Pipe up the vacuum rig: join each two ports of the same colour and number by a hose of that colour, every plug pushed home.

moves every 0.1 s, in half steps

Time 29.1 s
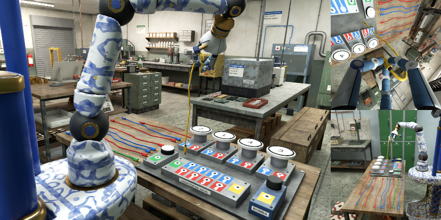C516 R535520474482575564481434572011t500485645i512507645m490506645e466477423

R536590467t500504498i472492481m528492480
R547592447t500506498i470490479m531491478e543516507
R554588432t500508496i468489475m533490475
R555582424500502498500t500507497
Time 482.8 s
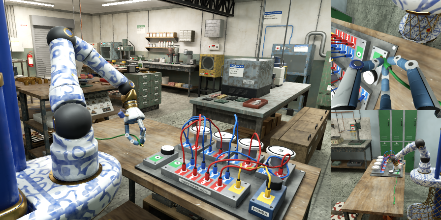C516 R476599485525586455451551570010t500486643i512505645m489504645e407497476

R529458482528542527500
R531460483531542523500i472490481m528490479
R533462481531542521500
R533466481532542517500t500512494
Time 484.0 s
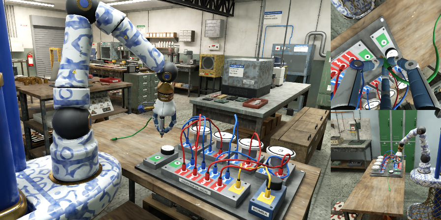C516 R501584475499595532521468593010t500486643i512505645m490505645e438475439

R549536476540528476500
R545552473536528478500
R543564473530524481500i471491480m530489477e570534578
R538572476518516487500t500516491i474487481m526487481
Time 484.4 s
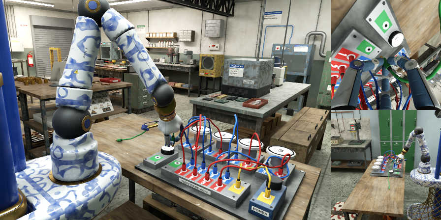C516 R510593470520582554531442576010t500486643i512505645m490505645e448478445

R529568482
R516552490
R506532499m526487481
R502514502
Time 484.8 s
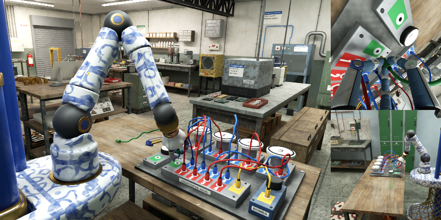C516 R515604468524579556531439573010t500486643i512504645m490504645e460487457

hold
R498502500
hold
R500500500
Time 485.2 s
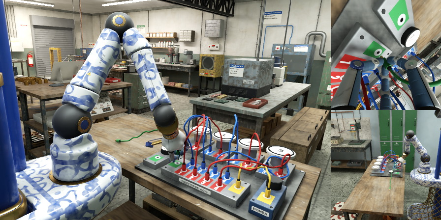C516 R515605468524579556531439573010t500486643i512504645m490504645e461488458

hold
R500500500500500502500
R498504500497500506500
R498508500495500507500
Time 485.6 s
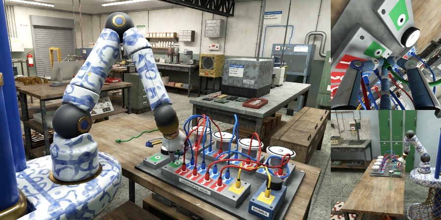C516 R515605468523580555533440573010t500486643i512504645m490504645e461488458

R498512500494500509500
R500514500
R500514500
R500512500
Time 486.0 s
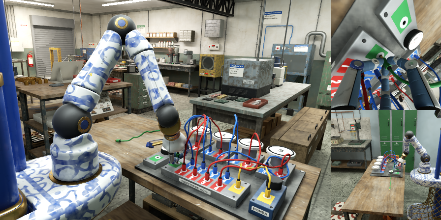C516 R515608468520583553535444575010t500486643i512504645m490504645e463490460

R500510500
R500506500
hold
hold
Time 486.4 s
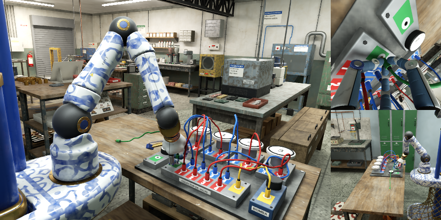C516 R514609468520582553535443575009t500486643i512504645m490504645e464490461

hold
hold
hold
R500508502489500504500t500519489i469485476m530484476
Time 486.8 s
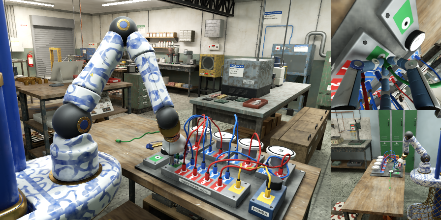C516 R514609468520582553535443575009t500486643i512504645m490504645e464490461

R500512502480500509500t500526482i462481465m537480465
R499514504476500510500i462480463m537480463
R501514504476498510500t500526482i461480463
R502516502474498508500m537479463
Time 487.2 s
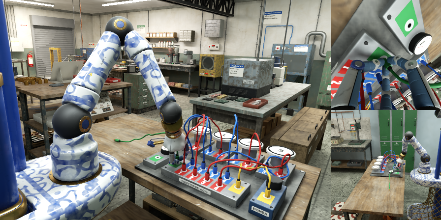C516 R514611468514590540537457582008t500489642i513504644m491505644e460490464

R500520502476500508500t500524483m536478464
R500524500483500505500m535478464
R500526500
hold
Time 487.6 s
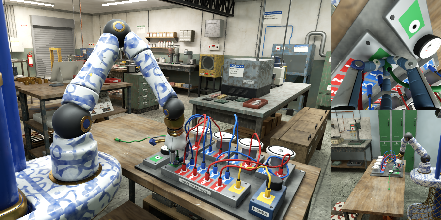C516 R515613468511595530539468586007t500490641i513504644m493508643e458492468

hold
hold
hold
hold
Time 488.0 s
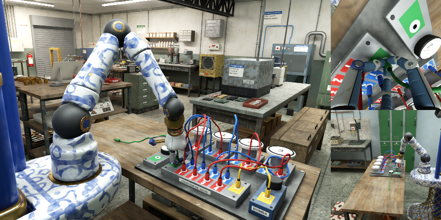C516 R515613468511595530539468586007t500490641i513504644m493508643e458492468

R498508500t500520487i465483471m531479472
R496500497t500509495i483492490m515490490e495502505
R496496497t500500499i499500500m501500500
R496492497t500500499i500501500m500501500
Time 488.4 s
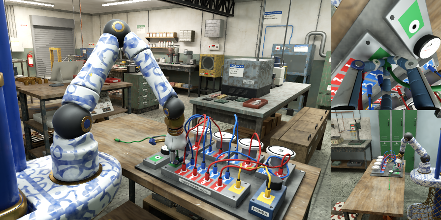C516 R515612468511595530539468587009t500489642i514504645m491508644e457492468

R498490498t500499499i501500499m500500499
R498488500t500498500i501500499m500500499
R498482498
R497476493t500499500
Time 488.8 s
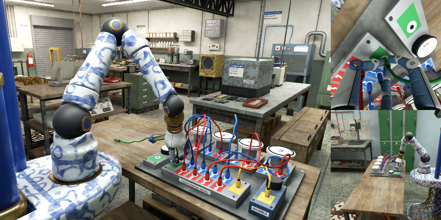C516 R514610468511595530539468587014t500487642i516505645m489510645e455490467

R492472489494500497500t500501500m502499498
R486470484488502496500t500502500
R481474481483502493500t500499501i502502500m497501500
R477480480479502492500t500495503i502504501m493502502
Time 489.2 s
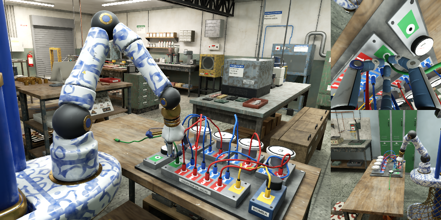C516 R512604464514596523538473588013t500488642i516505645m490509643e447486463

R473484481479502491500t500492504i503505502m492502503e437492504
R468490483481502491500t500493503
R472496487487502494500t500495502m496501501
R477498492492502499500i501502500m498500501
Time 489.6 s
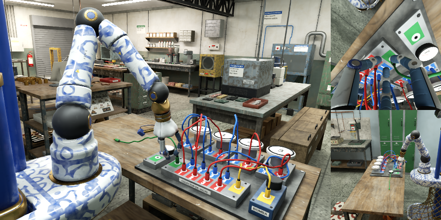C516 R506601461520597510538482591026t500480646i519510647m482511646e435484463

R488500496i500501500
R496500499
R500500500500500500500
hold
Rt500501501i499499500m501499500
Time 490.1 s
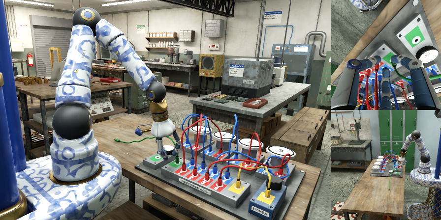C516 R504601460520598509539484591028t500479646i519511647m481511647e433484463

R495492505t500503499i494497498m506497498
R485484516t500501500i499500500m501499500
R466482535498506502500
R449482552495516503500m498501501
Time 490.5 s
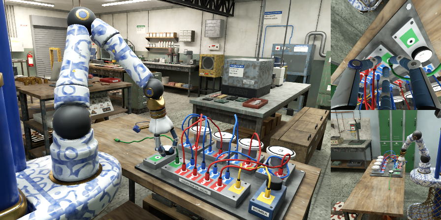C516 R501599464520598508540484590023t500480646i517510646m483509646e427484464

R436484569491526507500e391554559
R433488574488536510500e392572567
R433492574488540512500e409576560
R438492571488542512500e433570548
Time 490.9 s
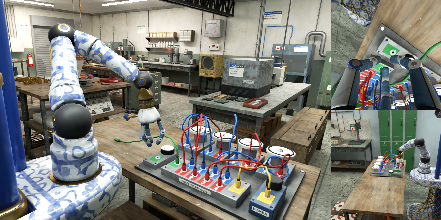C516 R487596478515599496561494579025t500480646i518510646m482510647e405498476

R443494566488544514500e455562539
R445496564488548514500
R449498563490548514500
R449498563492548513500
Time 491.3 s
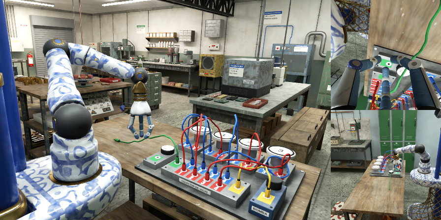C516 R475594492504599484584506554025t500480646i518510646m482510647e397510483

R453500563496548512500e498534524
R453502561498550512500e502530523
R455504562500550512500e505524519
R457506562502550511500e506520515
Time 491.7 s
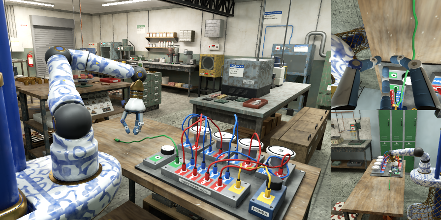C516 R465595505491598482597513521025t500480646i518510646m482510647e396516487

R459510562505550509500e502518512
R461514563507550507500e500516510
R463518563509550508500e499514508
R465522565511550508500e493514505
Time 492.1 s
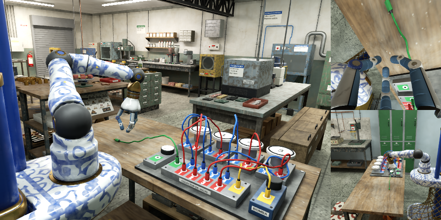C516 R456597518481598491598517486025t500480646i518510646m482510647e395521490

R465528567513548506500e491518505
R464534569515548505500e487520504
R466542569515546505500e485524504
R468548570515542505500e487528506
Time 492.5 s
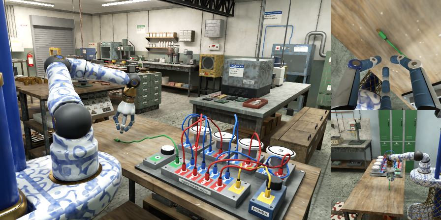C516 R448604533478597506587523456025t500480646i518510646m482510647e392525490

R474550563512532504500e490530509
R480546549508522503500e494528509
R489538531506512503500
R495528515
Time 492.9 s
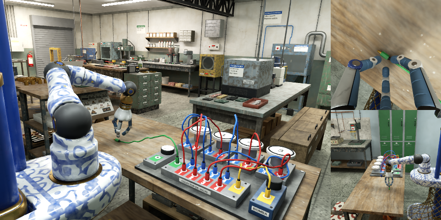C516 R443614544478596515578527444025t500480646i518510646m482510647e391531492

R499514506
hold
hold
hold
hold
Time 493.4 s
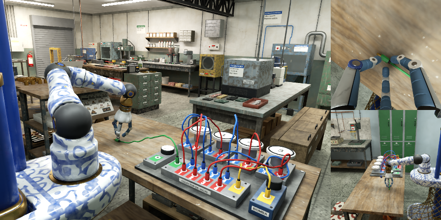C516 R443615545477596516578528444025t500480646i518510646m482510647e391532493

R496502499498502498500t500498500i501501500m499501500
R490506500497502495500
R488510500493502491500m499501500
R488512500492500487500i501500500
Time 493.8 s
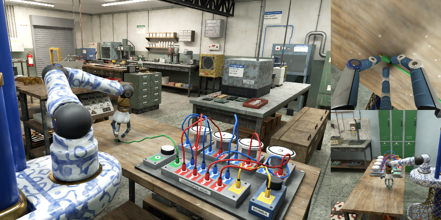C516 R441617544482598513578522442028t500478646i519511646m481511647e389533492

R490512500490500484500
R489512502490502484500
R494514501492502489500
R496516499e492520501
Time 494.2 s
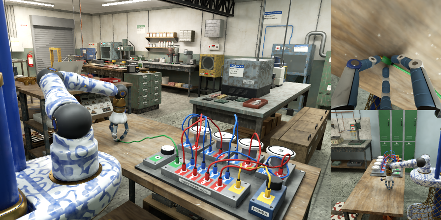C516 R439620545491599507579511440028t500478646i519511646m481511647e384537490

R500516500
R500514500
R500508500
R500506498
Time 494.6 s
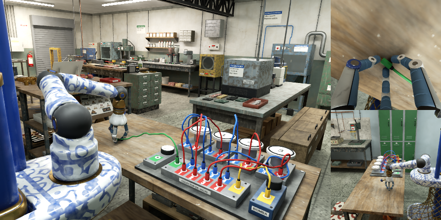C516 R439622545491599507579511440028t500477646i519511646m481511647e384539490

hold
Rt500501501
Rm499500500
hold
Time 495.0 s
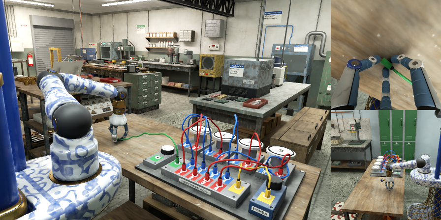C516 R439622545491599507579511440028t500478647i519511646m482511646e384539490

hold
Ri496498500m504498500
R502504500
R502502500i496498500m504498500
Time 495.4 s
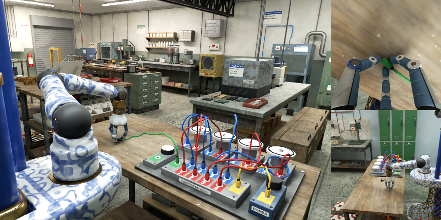C516 R439622545491599507579512440024t500478647i516509647m484509646e384539490

Ri496498500m504498500
Ri496498500m504498500
Ri496498500m504498500
Rt500502499i498499499m501499499
Rt500505498i496497497m504498497
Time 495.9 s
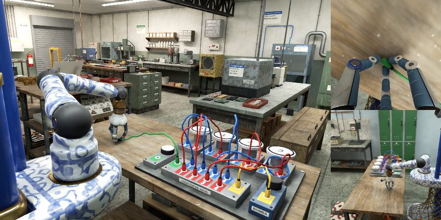C516 R439622545491599507579511440020t500477647i514508647m486508647e384539490

R502502498507500507500
R505500497515500521500m504498498
R507498495525500534500e544468517
R509496495531500544500
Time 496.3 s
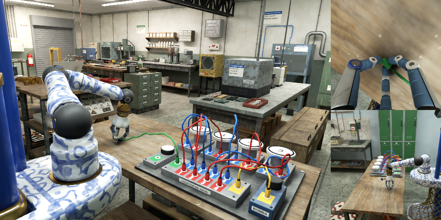C516 R440622544474595520576533443018t500479646i514507646m487507646e389535492

R509498493535500546500e578474531
R509498493535500548500e588486535
R509498495533500544500e586500532
R507498497530500539500i495499499e579506527
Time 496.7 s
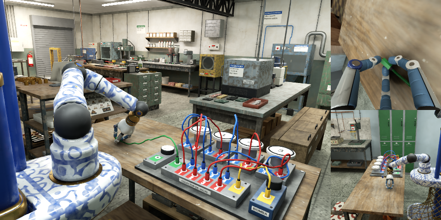C516 R441621544447574541559567456018t500479646i514507646m487507646e405532499

R505498497520500528500
hold
R500500500502500502500
R500500500
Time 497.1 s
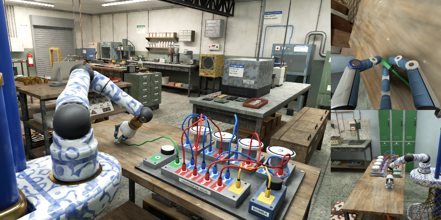C516 R441621544441566545553575460018t500480646i514508647m487507646e413532501

hold
Rt500504498i493496496m507498497
R500496500t500509496i487493492m513494493
R500492500t500514494i481490488m519491489
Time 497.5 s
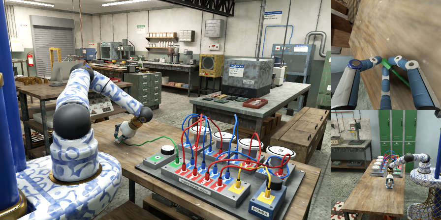C516 R441620544441566545553575460016t500481646i513507646m488507645e413532501

R500486500
R498480500
R498476500
R500478498
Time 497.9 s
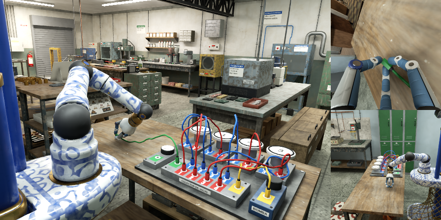C516 R440616544441567545553575460015t500482646i512507645m488507645e412529500

R502486498
Re498500500
hold
hold
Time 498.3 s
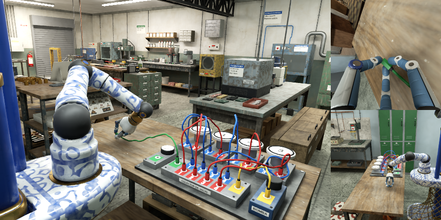C516 R441615544441567545553575460015t500482646i513507645m488507645e412529499

R500498500t500515493i479490487m520490488
Rt500517491i476488484m523489485
R500498500
R500498500
Ri476488484m523488485
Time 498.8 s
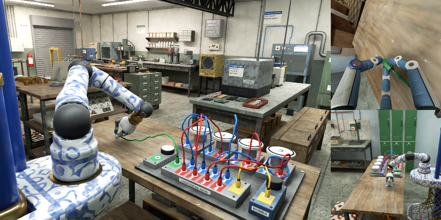C516 R441615544441566545553575460014t500482645i512507645m489507645e412528499

R500498500
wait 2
R500498500t500520490i472486480m526486481
Rt500522487i469484476m529484477
R500498500t500523487i469484475m530484476
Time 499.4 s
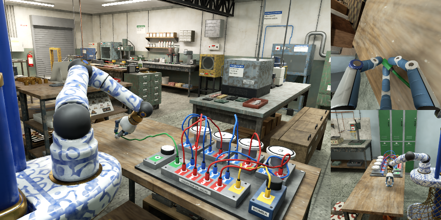C516 R441614544441566545553575460013t500483645i512507645m489507645e412528499

R500498500
hold
R500498498
hold
hold
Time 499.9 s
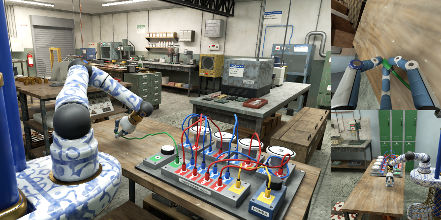C516 R441614544441566545553575460013t500483645i512507645m489507645e412528499

R500506500
R500512500
R500518500
R500522500500500502500e503520509
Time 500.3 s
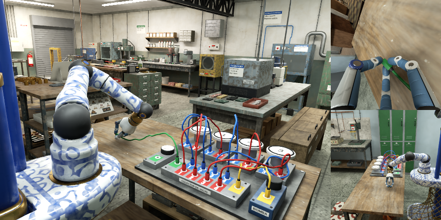C516 R441617544441566545553575460013t500483645i512507645m489507645e412529500

R500524500
R500524500i469485476
R500516500
R500510500
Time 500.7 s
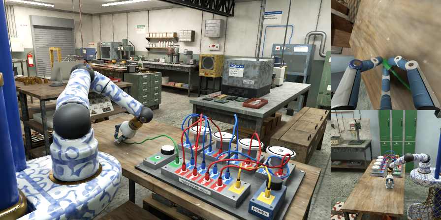C516 R440621544440566545552575460013t500483645i511507645m489507645e413533501

hold
hold
hold
R500500500500498500500t500512494i483492490m517491490
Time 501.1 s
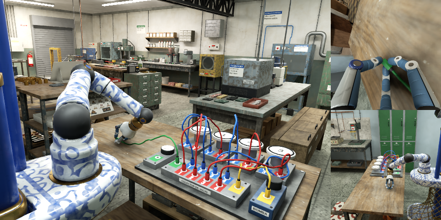C516 R440622544440566545553575460013t500483645i511507645m489507645e413533501

Rt500501500i499500500m501500500
Rt500499500i501500500m499500500
Rt500499500i501500500m499500500
Rt500498499i501501499m499501499
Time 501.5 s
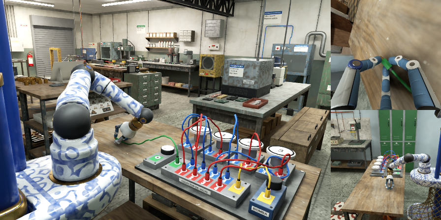C516 R440622544440566544553575460018t500481646i514508646m487508646e413533502

Rt500498499i501501499m499501499
Rt500495500i507505500m493505500
Rt500496501i509505501m492505501
Ri509506502m492505502
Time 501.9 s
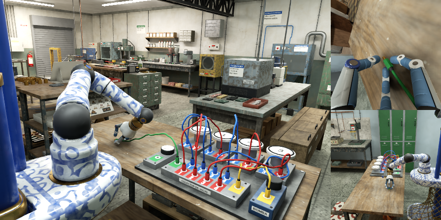C516 R440622544439566545553575461028t500476646i519510645m482510645e413533502

Ri508506502m493504502
Rt500499501i507506502m493504502
Rm494504502
Ri506506503m495505502
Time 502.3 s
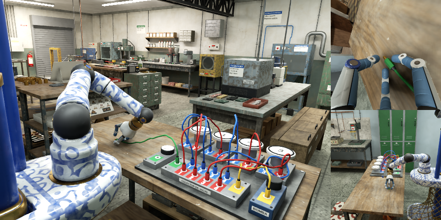C516 R440621544439566545553575461033t500475647i522511645m478511646e413533501

Rm495505502
Ri505506503
R500504500498500498500m496505502
R500502500495500493500i505507503m496506502
